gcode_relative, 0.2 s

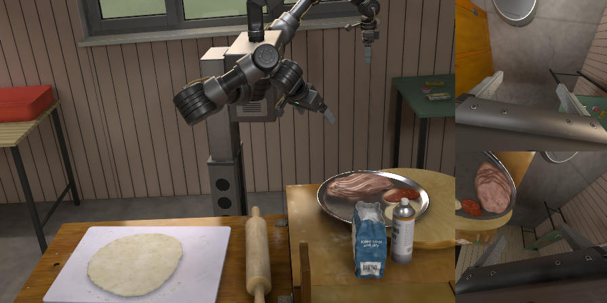R 295 -430 372, 36 50 -79, -79 61 3, 110. L 478 297 351, 0 0 -100, 0 100 0, 110. Base. Camera 378 -1934 978, -22 88 -43, 98 20 -9

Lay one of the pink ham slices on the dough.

T1 G91 G1 X3.4 Y-11.3 Z-5.3 A-6.5 B-1.7 C6.6 S110.0
